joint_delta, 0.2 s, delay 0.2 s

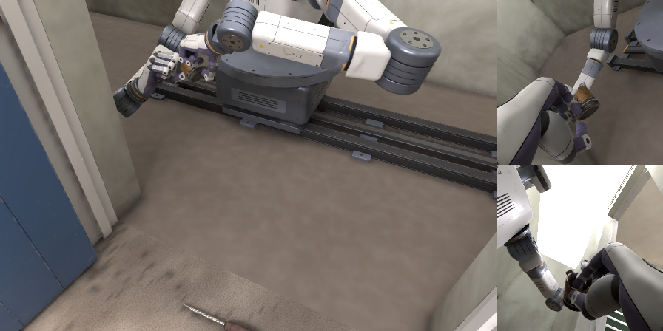R joints 39 -1 -49 57 157 -98 -90, 397 114 331, -72 70 4, 1 -4 100, 0, tips 15 32 122, 18 49 121, 6 45 63, -10 43 56, -22 41 51. L joints 48 75 -46 128 116 -54 -49, 394 175 340, 12 -27 -96, -5 96 -27, 4, tips 17 -33 106, 18 -61 108, 6 -43 74, -10 -40 66, -21 -39 60. Torso joints 14. Base. Camera 744 891 746, -42 -61 -67, -82 57 1

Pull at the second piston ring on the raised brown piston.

R500497498501498505499500t505534483i505477485m500499501r500500500l500500500 L504499501502498497507507t500500500i497487505m499500500r500500500l500500500 B500500500
